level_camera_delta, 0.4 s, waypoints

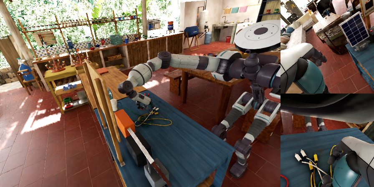R -25 599 821, 1 98 21, 95 6 -32, 18, tips 24 32 134, 25 85 135, 9 54 93. L 418 295 274, 0 100 0, 88 0 48, 119, tips 21 14 152, 30 -130 154, 6 -130 154. Base. Camera 676, -5 48 87, 99 11 0

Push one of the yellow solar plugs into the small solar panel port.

R515513518495571500499t500499500i500500500m500500500 L500500500500500500500 B500500500
